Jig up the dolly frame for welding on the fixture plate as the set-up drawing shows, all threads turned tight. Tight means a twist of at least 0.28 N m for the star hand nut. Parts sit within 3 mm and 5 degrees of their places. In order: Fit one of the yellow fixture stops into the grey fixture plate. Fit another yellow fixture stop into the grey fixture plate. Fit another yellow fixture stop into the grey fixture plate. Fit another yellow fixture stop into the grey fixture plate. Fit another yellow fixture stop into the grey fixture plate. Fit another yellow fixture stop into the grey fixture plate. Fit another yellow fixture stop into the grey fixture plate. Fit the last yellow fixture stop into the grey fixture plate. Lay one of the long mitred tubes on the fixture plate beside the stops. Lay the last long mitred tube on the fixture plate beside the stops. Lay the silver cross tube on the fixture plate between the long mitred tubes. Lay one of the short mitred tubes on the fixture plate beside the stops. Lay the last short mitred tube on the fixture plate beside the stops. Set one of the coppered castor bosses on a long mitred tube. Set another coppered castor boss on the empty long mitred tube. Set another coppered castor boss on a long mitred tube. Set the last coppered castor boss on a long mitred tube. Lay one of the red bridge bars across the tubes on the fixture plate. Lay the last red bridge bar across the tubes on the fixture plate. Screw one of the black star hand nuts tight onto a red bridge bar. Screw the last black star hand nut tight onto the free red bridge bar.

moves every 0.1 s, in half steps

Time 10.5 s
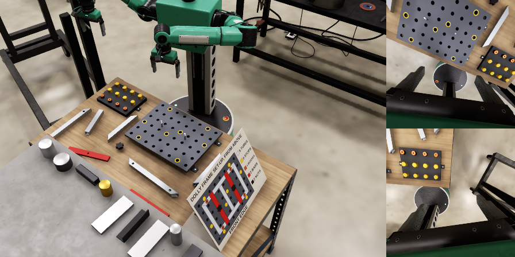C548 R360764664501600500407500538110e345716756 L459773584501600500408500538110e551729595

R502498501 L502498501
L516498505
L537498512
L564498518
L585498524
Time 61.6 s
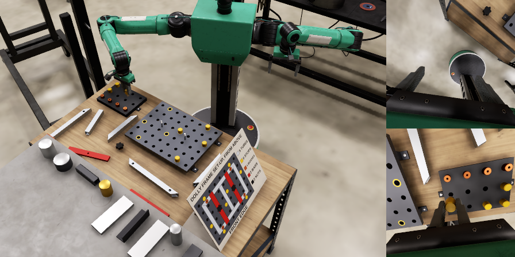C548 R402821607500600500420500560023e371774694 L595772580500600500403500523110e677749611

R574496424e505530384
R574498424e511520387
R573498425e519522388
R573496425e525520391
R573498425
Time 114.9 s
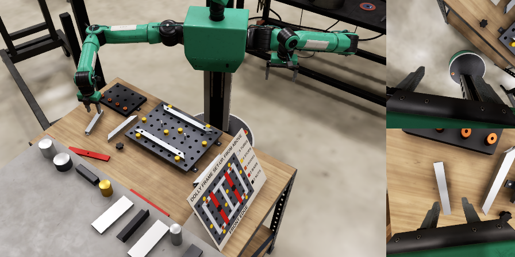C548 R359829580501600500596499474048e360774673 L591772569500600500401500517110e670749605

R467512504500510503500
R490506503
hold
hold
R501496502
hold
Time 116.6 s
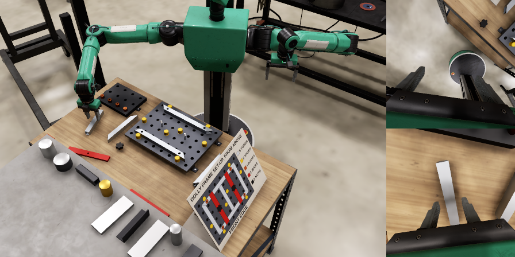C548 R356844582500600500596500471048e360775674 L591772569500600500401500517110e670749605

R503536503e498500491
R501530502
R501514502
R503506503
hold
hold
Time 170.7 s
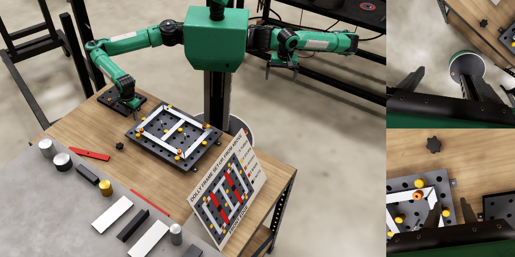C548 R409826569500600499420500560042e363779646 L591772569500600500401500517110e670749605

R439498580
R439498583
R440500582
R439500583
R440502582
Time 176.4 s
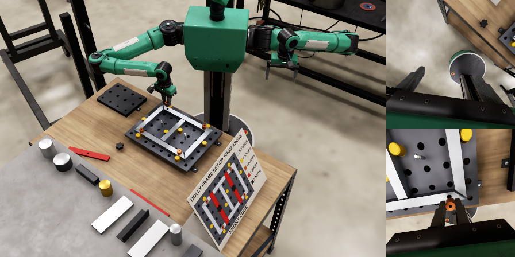C548 R454828591500600500420500560021e370785628 L591772569500600500401500517110e670749605

R501502502
R502512499
R502518499
R501520502
R501520502
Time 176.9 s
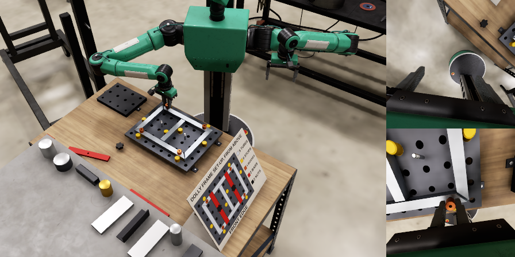C548 R455833590500600500420500560021e370787628 L591772569500600500401500517110e670749605

R500518503
R498514504
hold
hold
hold
R498500504500500500513
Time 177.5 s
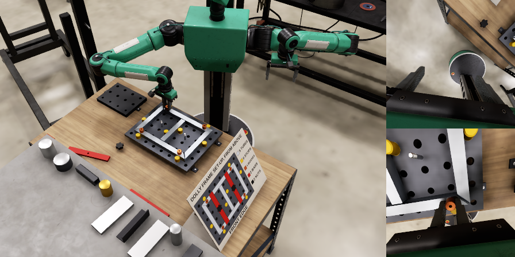C548 R455835590500600500420500560021e370788628 L591773569500600500401500517110e670749605

hold
hold
hold
R499486498e497486497
R495466497500502500500
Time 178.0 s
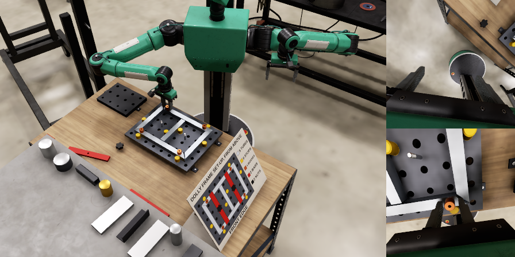C548 R454834590500600500420500560034e370787629 L591772569500600500401500517110e670749605

R477460488500508500500
R452470472500518500500
R433484459500524500518
R427492454500526500500
R424496451500528500500
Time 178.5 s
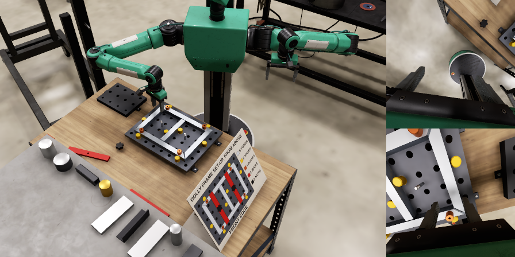C548 R441828582500600500431500572052e366782636 L591772569500600500401500517110e670749605

R416498447500532500500
R415498445498532501500
R411498444498532501500
R411498444498532501500
R411500444498532501500
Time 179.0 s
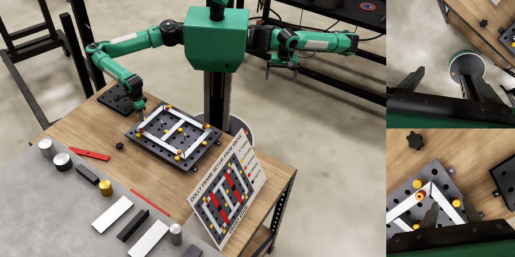C548 R418828567500600500455500590052e364781642 L591772569500600500401500517110e670749605

R412500442498532501500
R414498444500532500500e503492487
R412496442500532500500
R411496444498534501500
R414498444498532501500
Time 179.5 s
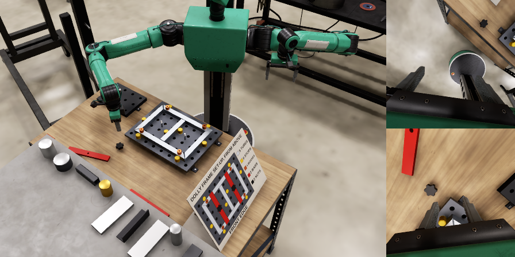C548 R393828551501600500485500599052e365780640 L591772569500600500401500517110e670749605

R412498442498532501500
R412498442500532503500
R409500442500534503500
R414504444498532501500
R419508445498530501500
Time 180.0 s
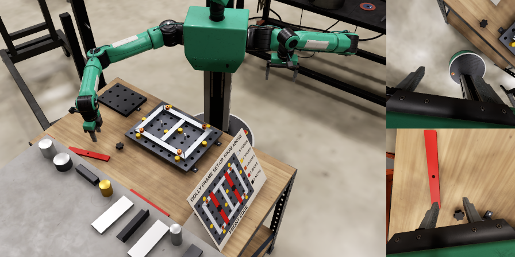C548 R369829536501600501515499599052e369780629 L591772569500600500401500517110e670749605

R431512453498526501500
R452518467498518501500
R475516485498510504500
R491508495
hold
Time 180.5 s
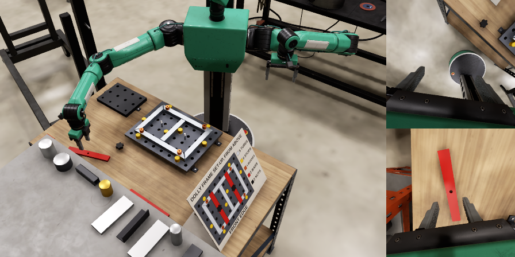C548 R357833528500600500530500595052e373781620 L591772569500600500401500517110e670749605

hold
hold
R503522503
R503546503
R503566503
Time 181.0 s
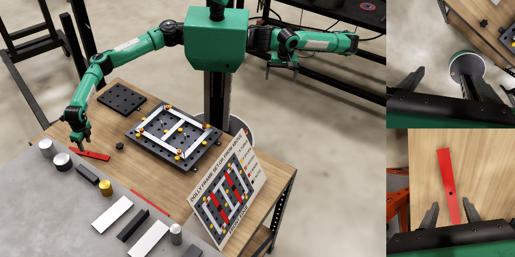C548 R358838529499600500530500595052e373783621 L591772569500600500401500517110e670749605

R503572503499500498500
R503562503
R501542502
R501522502
R501506502
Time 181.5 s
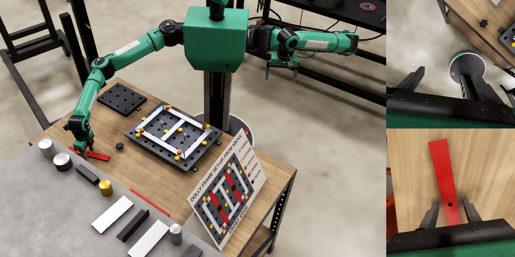C548 R358852529500600500530500595052e374789620 L591772569500600500401500517110e670749605

hold
hold
R501498502500500500460
R501498502500500500460
R501498502500500500460
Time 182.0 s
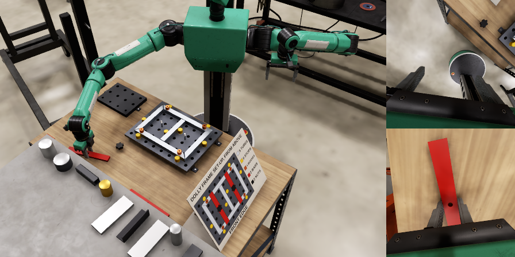C548 R358852529500600500530500595030e375789620 L591772569500600500401500517110e670749605

hold
R501484502
R503460503
R512432508500496500500
R530412515500490500500
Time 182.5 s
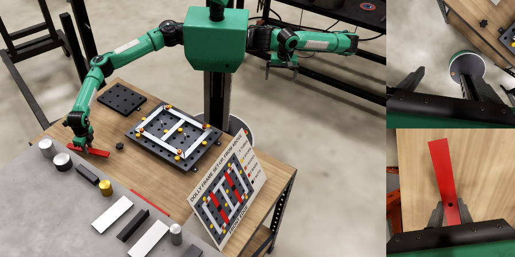C548 R359843529500600500528500596030e373786621 L591772569500600500401500517110e670749605

R552410523500482500500
R572422532500472500500
R586440536503466500500
R594456540503464500500
R600468540502462499500
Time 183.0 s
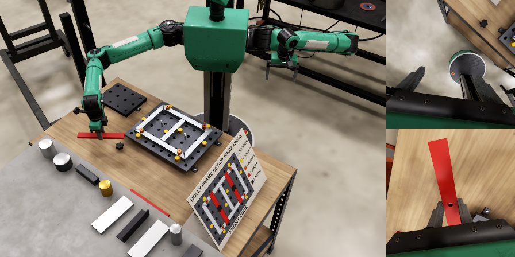C548 R380826537499600500500500600030e369781629 L591772569500600500401500517110e670749605

R601476542500462497500
R599484543502462499500
R601490542502462499500e498496504
R600494540502462499500
R600496540502462499500
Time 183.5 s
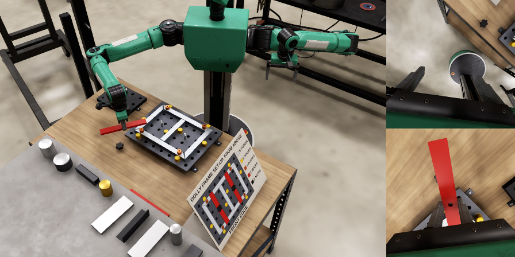C548 R407823548500600500465500594030e368780632 L591772569500600500401500517110e670749605

R600500540500462500500
R597500540500462500500
R598502542502462499500
R597502540502462499500
R597504540502462499500
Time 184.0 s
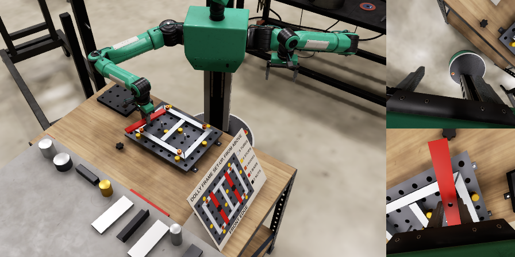C548 R433824558500600500435499576030e370782626 L591772569500600500401500517110e670749605

R595508539502462499500
R580514533500470497500
R554518523499480498500e514506476
R527516514500488500500
R511508507
